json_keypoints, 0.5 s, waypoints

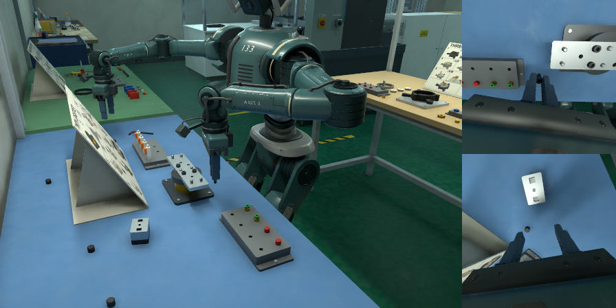R 523 -338 106, 0 1 -100, -50 -87 -1, 58. L 339 306 111, 1 1 -100, -20 -98 -1, 12. Base. Camera 660 1094 556, -38 -82 -42, -91 42 1
{"right": {"points": [522.0, -338.7, 226.2, 542.1, -303.9, 106.5, 503.0, -371.9, 105.9]}, "left": {"points": [337.9, 305.4, 230.8, 335.4, 290.8, 110.7, 341.7, 321.8, 110.9]}, "base": [0.0, 0.0, 0.000]}

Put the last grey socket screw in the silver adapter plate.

{"right": {"points": [521.7, -338.7, 227.0, 542.0, -303.8, 107.4, 502.8, -371.8, 106.7]}, "left": {"points": [349.2, 230.0, 247.4, 355.5, 221.4, 127.5, 344.6, 238.1, 127.4]}, "base": [-0.1, 0.1, 0.000]}
